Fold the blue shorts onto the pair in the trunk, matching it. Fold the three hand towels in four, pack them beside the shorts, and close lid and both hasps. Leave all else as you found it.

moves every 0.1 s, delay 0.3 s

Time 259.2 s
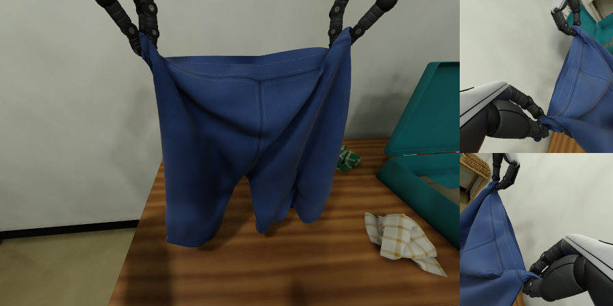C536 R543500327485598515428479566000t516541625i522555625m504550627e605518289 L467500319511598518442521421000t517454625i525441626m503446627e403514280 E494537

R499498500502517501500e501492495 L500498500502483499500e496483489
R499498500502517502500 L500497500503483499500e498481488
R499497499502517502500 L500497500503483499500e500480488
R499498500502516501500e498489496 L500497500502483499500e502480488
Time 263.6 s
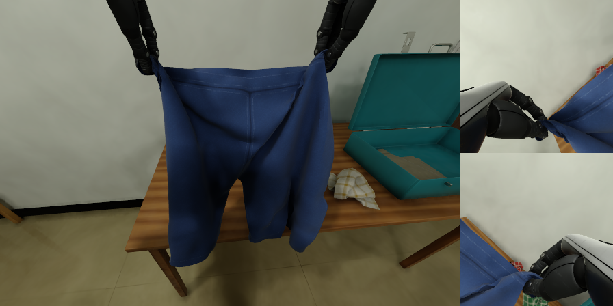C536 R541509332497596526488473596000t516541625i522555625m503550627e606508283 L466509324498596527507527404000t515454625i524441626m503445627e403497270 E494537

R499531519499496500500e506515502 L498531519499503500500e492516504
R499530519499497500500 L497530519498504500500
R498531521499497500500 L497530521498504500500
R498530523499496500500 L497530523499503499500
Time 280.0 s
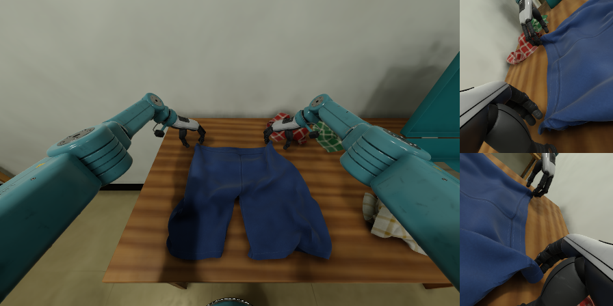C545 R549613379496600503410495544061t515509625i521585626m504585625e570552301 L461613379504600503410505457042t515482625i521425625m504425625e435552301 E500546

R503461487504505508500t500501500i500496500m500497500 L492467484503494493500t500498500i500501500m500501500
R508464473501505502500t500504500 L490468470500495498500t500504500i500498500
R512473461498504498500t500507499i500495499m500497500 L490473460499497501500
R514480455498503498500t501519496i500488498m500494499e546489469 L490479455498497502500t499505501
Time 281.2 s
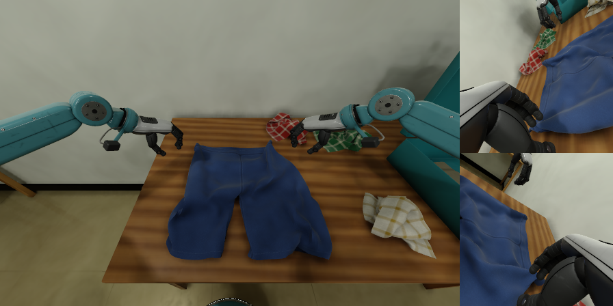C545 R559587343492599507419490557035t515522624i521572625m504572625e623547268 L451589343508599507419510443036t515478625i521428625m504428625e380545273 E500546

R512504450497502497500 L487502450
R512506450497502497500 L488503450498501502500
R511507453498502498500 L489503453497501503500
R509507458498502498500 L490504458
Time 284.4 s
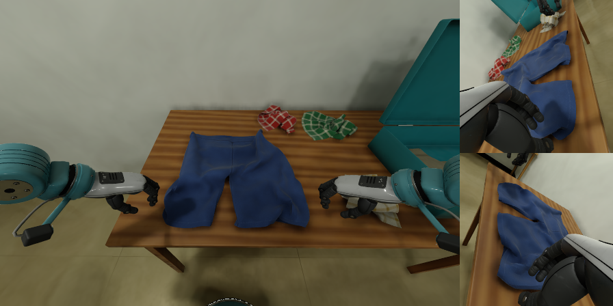C545 R564594297500600500423500564026t516526624i521567625m504568625e635538234 L445595300499600499418499443025t515472625i521432625m504433625e366541246 E500546

R484526504t501511497i500492498m500496499 L518525508t500493499i500504500m500502500
R488528502t500498501i500501500m500499500 L515526504501500499500t501487496i500508498m500504498
R492527501t499493501i500505501 L511525501t500503500i500501500m500500501
R495524500t499490503m500501501 L507523500t500508502i500498501m500499501
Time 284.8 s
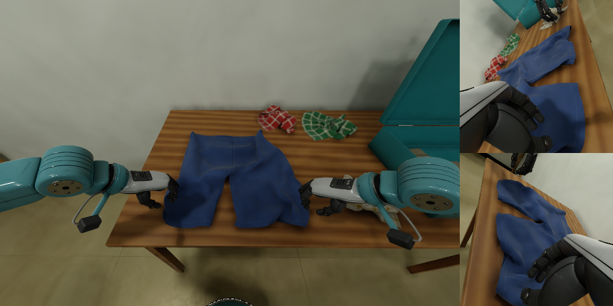C545 R555602301500600500423500564018t515531623i521563625m504567625e633545245 L455603306499600499418499443021t515470624i521433625m504435625e372548258 E500546

R497519499 L504517500
R499515499 L502513500m500499500
R499508500 L501507500
hold
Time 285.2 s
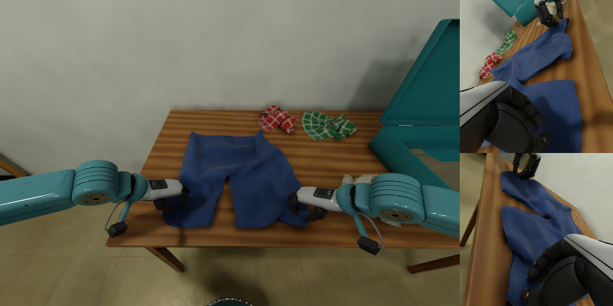C545 R551614302500600500424500565020t515530624i521564625m504565625e631552249 L460613307500600500418500443016t515467623i521436625m504436625e375554263 E500546

hold
hold
hold
hold
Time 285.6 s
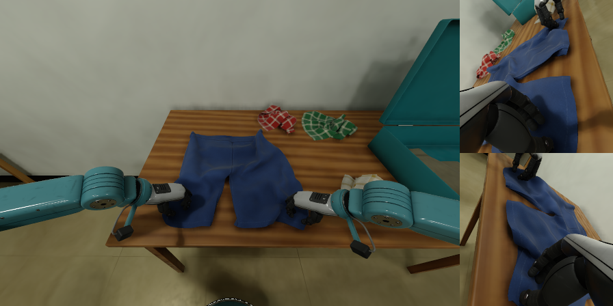C545 R551618301500600500424500565022t515528625i521565625m504565625e630554250 L460617307500600500418500443022t515472625i521435625m504435625e376556263 E500546

R500500501
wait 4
L500501500
R500501500 L500502500
R500502500 L500502500
L500502500
R501501500 L500502500
R500501500 L500502500
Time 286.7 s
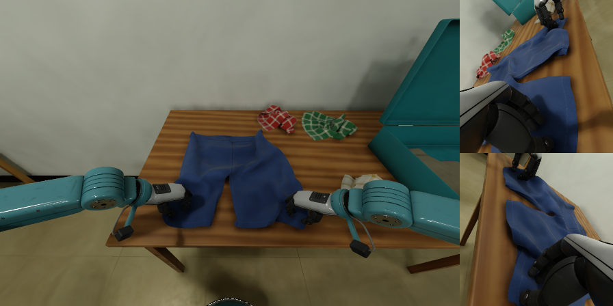C545 R551618302500600500424500565022t515528625i521565625m504565625e630554250 L460617307500600500418500443022t515472625i521435625m504435625e376556263 E500546

R500502500 L500502500
Rt500500499
hold
Lt500500499
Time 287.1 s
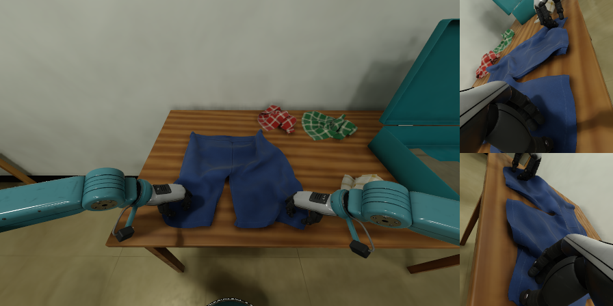C545 R551618302500600500424500565021t515528625i521565625m504565625e630554250 L460618307500600500418500443022t515472625i521435625m504435625e376556263 E500546

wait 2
Lt499500500
R502501499m500501500 L499501499
R506501497 L499501497
R510501495t501500501 L499502495
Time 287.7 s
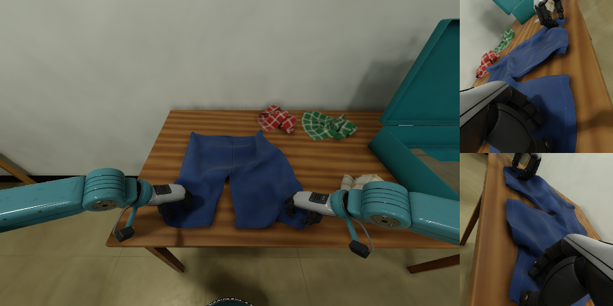C545 R551618302500600500424500565022t515528624i521565625m504565625e630554250 L460618307500600500418500443022t515472624i521435625m504435625e376556263 E500546

R514501493 L499502493
R516501493t501503499i500497499m500498499 L498502491
R516502492t500506498i500494499m500496499 L498501491t501501501
R516501492t500504499i500496499 L498501492
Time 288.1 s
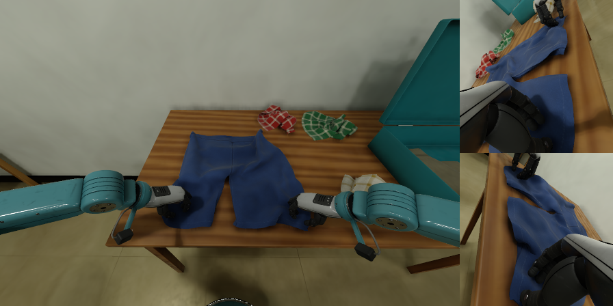C545 R554619300500600501424500565021t515529624i521565625m504566625e631552248 L460618306500600500418500443022t514471624i521435625m504435625e375556262 E500546

R516501492t500501500m500498500 L498502492
R517501492t500499501 L498502491
R516501492 L498502491
R516501492t500498501i500500501 L497502491
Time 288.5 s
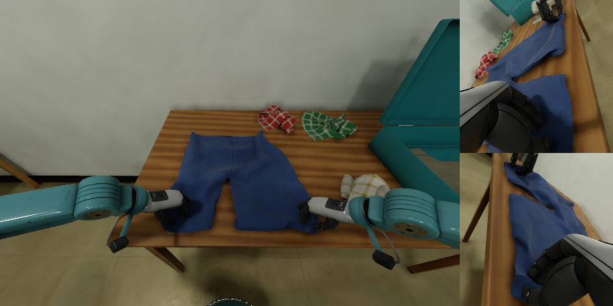C545 R561619297500600501424500565014t515534623i521562625m504563624e634548242 L459618302500600500418500443022t515471624i521435626m504435625e374556260 E500546

R516502492t500497501 L497502491i501500500
R516501492 L498501492t501502500
R515501493 L498501493
R512502495 L499502494
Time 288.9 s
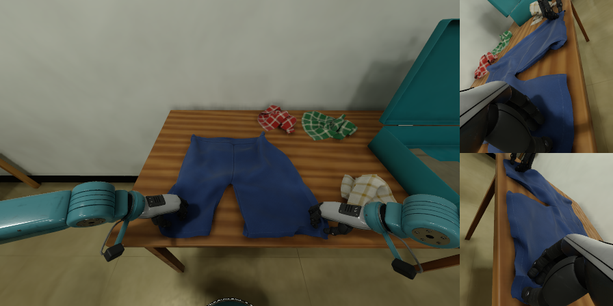C545 R567619294500600501424500564015t515533623i521562625m504564625e635542236 L458618299500600500418501443022t515471625i521434626m504435625e373556258 E500546

R509502496 L499502495
R506502497
Li499501499
L500502499
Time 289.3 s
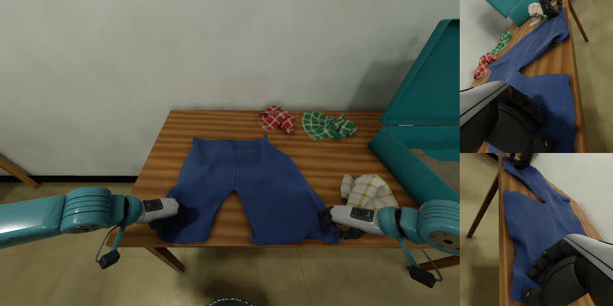C545 R572619292500600501424499564016t515532624i521562626m504564625e636538231 L458618296500600500418500443022t515472624i522435625m504435625e372555256 E500546

hold
Lt501503500i500499500m500499500
R501495500t500497501i500501500 L499495500t501509500i500492500m500492500
R501485500499500500500t500494501i500505500m500504501 L499485500t501510500i500491500m500491500
R499472501t500491500i500509500m500508500 L497472502m500492500
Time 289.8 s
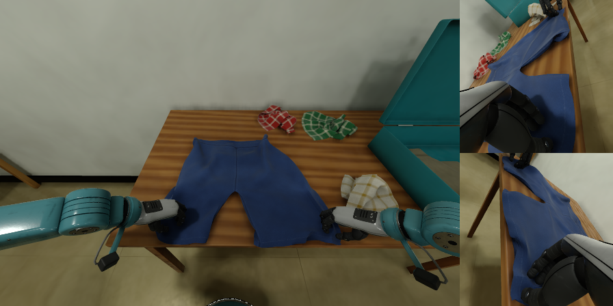C545 R573619291500600501424500564016t515532624i521562626m504564625e636537230 L458618296500600500418500443022t515472624i521435625m504435625e372555255 E500546

R498462502t500492500i500509500m500509500 L494462503t500502500i500498501m500498500
R499458508 L489459505499501500500t499498500m500501500
R500460514499500500500 L483461506
R500467524 L478467508
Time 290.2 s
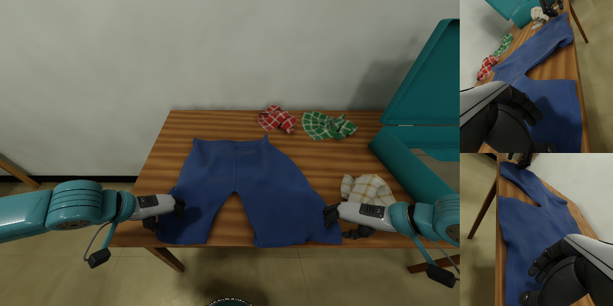C545 R573610291500600500424500565028t515526625i521568625m504569625e636534228 L457610296500600500418500443040t516481624i521427625m504426625e371552255 E500546

R500474534 L475474509
R500481541 L474480509
R500486543 L474485508
R500490544 L473489507
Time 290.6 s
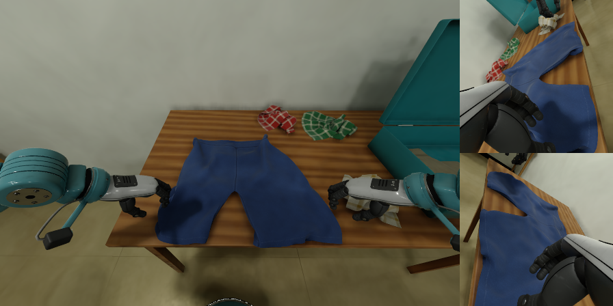C545 R573595299500600499424501564035t515522625i521572625m504573625e636533228 L449595299500600500418500443037t515479624i521427626m504427625e368544250 E500546

R500492545 L473492507
R500494543e489514536 L475495507
R500497538e489509531 L478497506
R500499531 L482498505
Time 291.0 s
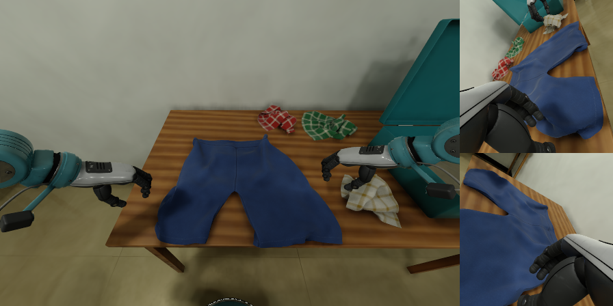C545 R573589317500600499423501564036t515522625i521573626m504573625e634542242 L438589302500600499418500443036t515479624i521427626m504427625e365539241 E500546

R500500523 L486499504
R500500515 L491500502
hold
hold
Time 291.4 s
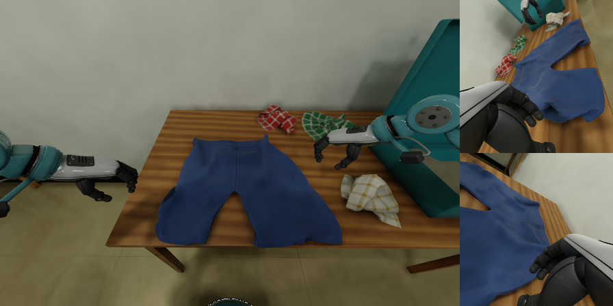C545 R573588332500600499423501564036t515522625i521573626m504573625e629547256 L429587304500600499417500443036t515479624i521427626m504427625e365538236 E500546

hold
hold
hold
hold
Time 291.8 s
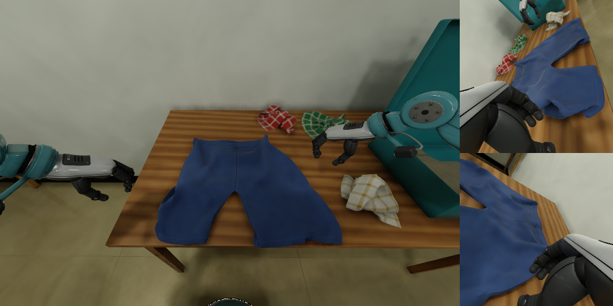C545 R573588334500600499424501564036t515522625i521573626m504573625e628548259 L428587304500600499418500443036t515479624i521427626m504427625e364537235 E500546

hold
B500500499
B501502493
B502504482
B502506470
B502508458
B503511448
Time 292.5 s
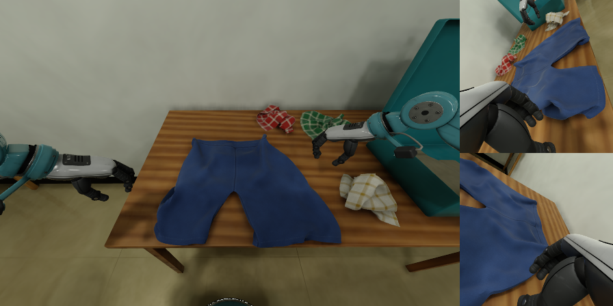C545 R573588334500600499424501564036t515522625i521573626m504573625e628548260 L428587304500600499418500443036t515479624i521427626m504427625e364537235 E500546

B504512439
B505513433
B506515428
B506516425
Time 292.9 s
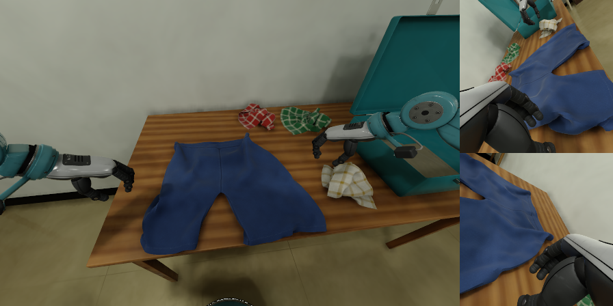C545 R573588334500600499424501565036t515522625i521573626m504573625e627548262 L428587304500600499418500443036t515479624i521427626m504427625e364537232 E500546

B506515423
B505515424
R501501500 B505514427
B505513432
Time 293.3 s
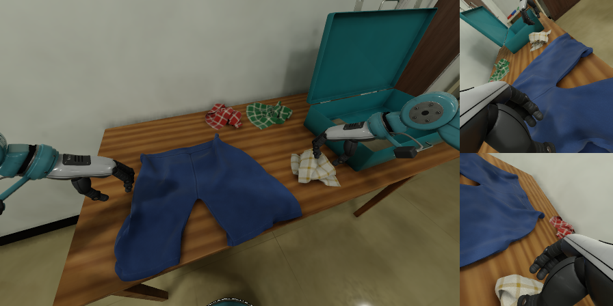C545 R573588334500600499424501564036t515522625i521573626m504573625e627548263 L428587304500600499418500443036t515479624i521427626m504427625e365537231 E500546

B505512438
B504511446
B503509456
B502507467
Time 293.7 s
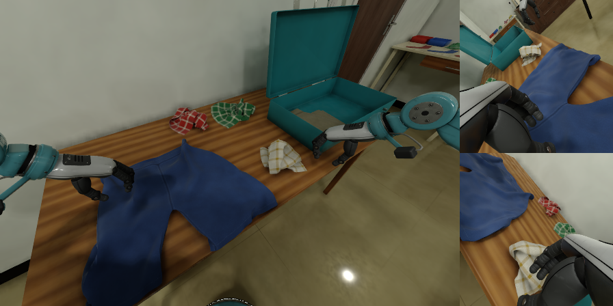C545 R573588334500600499424501564036t515522625i521573626m504573625e627548262 L428587304500600499418500443036t515479624i521427626m504427625e364537232 E500546

B501504479
B500502491
L500500500
hold
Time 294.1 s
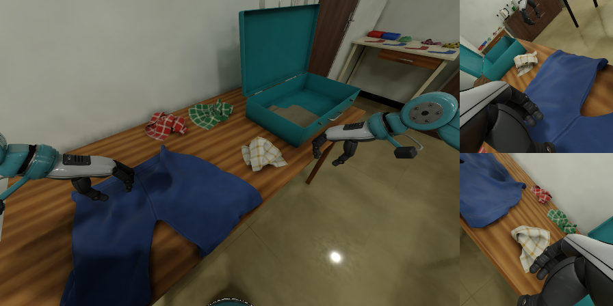C545 R573588334500600499424501564036t515522625i521573626m504573625e628548260 L428587304500600499418500443036t515479624i521427626m504427625e364537234 E500546

hold
hold
hold
E501499
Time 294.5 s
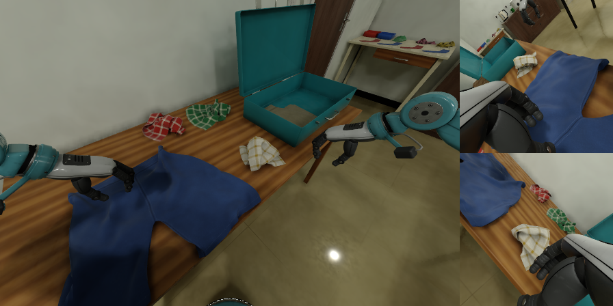C545 R573588334500600499424501564036t515522625i521573626m504573625e628548259 L428587305500600499418500443036t515479624i521427626m504427625e364537236 E500546

E511492
E528482
E537475
E531480
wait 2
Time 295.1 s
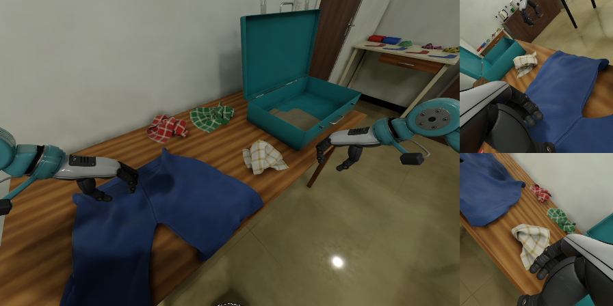C543 R577589331500600499426501568036t515522625i521573626m504573625e629548253 L431588307500600499415500447036t515479624i521427626m504427625e365538241 E502544

hold
hold
hold
hold
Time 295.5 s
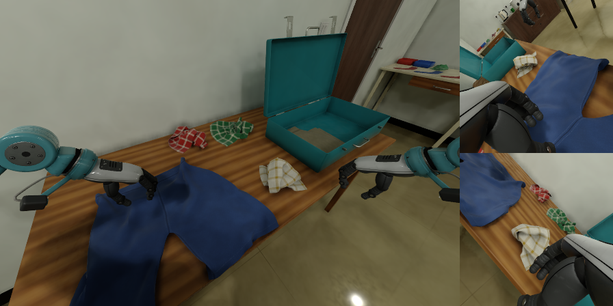C539 R587590321500600499434501575036t515522625i521573626m504573625e631550239 L439589313500600499410500456036t515479624i521427626m504427625e367539254 E508540

R493503499500496500500 L503502507500498500500
R485505498500491500500 L506504515500497500500
R476508497500487500500 L509507523500495500500
R471510496500484500500 L511509527500493500500
R468511495500482500500 L512509529500492500500
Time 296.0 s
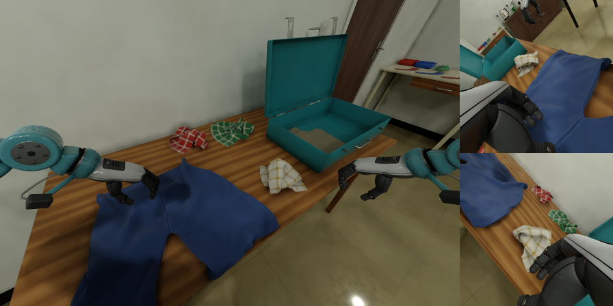C539 R586591321500600499431501572036t515522625i521573626m504573625e630550239 L440590315500600499411500455036t515479624i521427626m504427625e367540255 E509540

R468511495500482500500 L512509530501493500500
R468511495500482500500 L512509530501493500500
R468511495500482501500 L512510530501493500500
R469511496500482501500 L512510530501492500500
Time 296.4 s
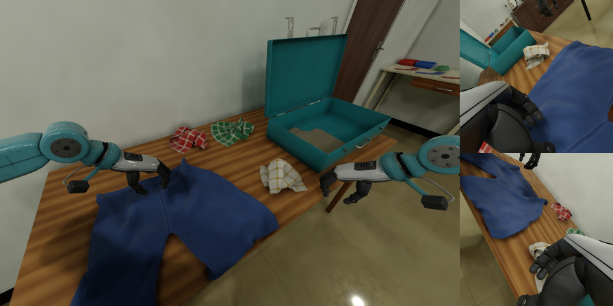C539 R574595319501600499416501554036t515522625i521573626m504573625e628554244 L445593326500600499416499446036t515479624i521427626m504427625e371544265 E509540

R469511496500482500500 L511509530501492500500
R468511495500482500500 L511509530500493500500
R467511495500482500500e484507521 L512509530500493500500e518505522
R468512495500482500500 L512509530501493500500
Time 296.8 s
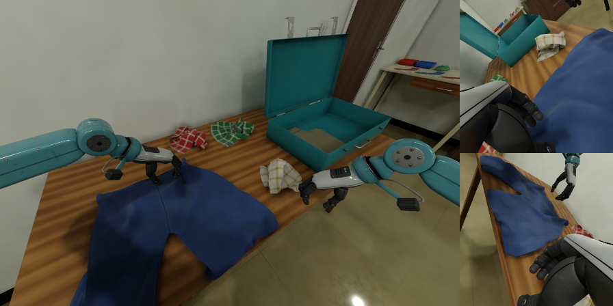C539 R560599317500600500405500530036t515522625i521573626m504573625e623558252 L450597339500600499422500438036t515479624i521427626m504427625e377548275 E509540

R469511496500482500500 L512508531502493500500
R468511495500482501500 L512509530501492500500
R469510496500482501500 L512509529500492500500
R472510496500484500500 L510509527501493500500
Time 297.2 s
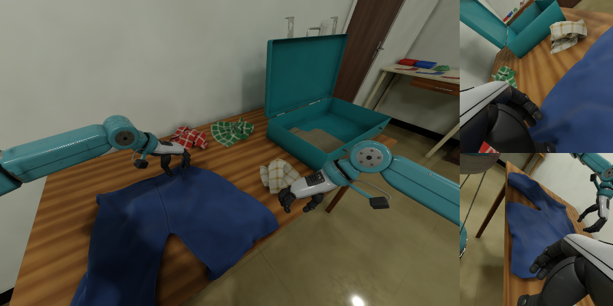C539 R547604315500600500400500504036t515522625i521573626m504573625e616562261 L455601352500600499429500430036t515479624i521427626m504427625e384551285 E509540

R475508496500486500500 L509507524501495500500
R480506497500489500500 L507506518501496500500
R486505498500492500500 L505504513501497500500
R493503499501496500500 L503502507
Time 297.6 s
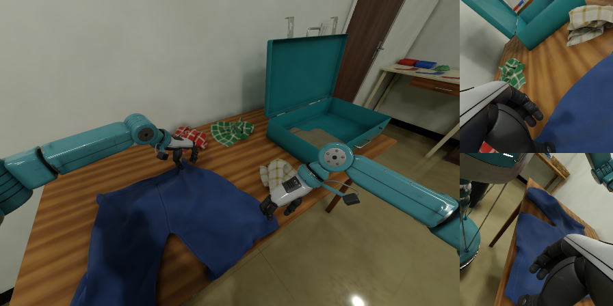C539 R534609313500600500402500480036t515522625i521573626m504573625e607566269 L459605364500600500436500423036t515479624i521427626m504427625e393554292 E509540

L501500503500499500500
R500500500500500500500
hold
L500501500
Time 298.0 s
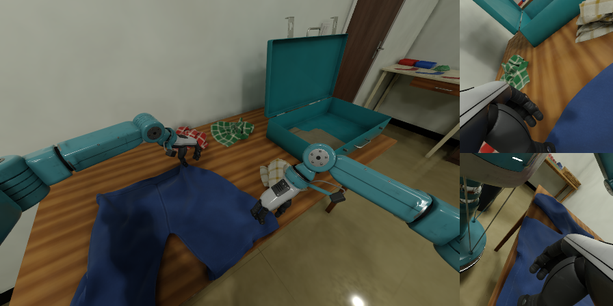C539 R529610312500600500405500470036t515522625i521573626m504573625e601567273 L461606369500600500439500421036t515479624i521427626m504427625e398555296 E509540

R500503500 L500505500
R501507501 L500510500
R502512502 L499516501
R503514502 L499520501
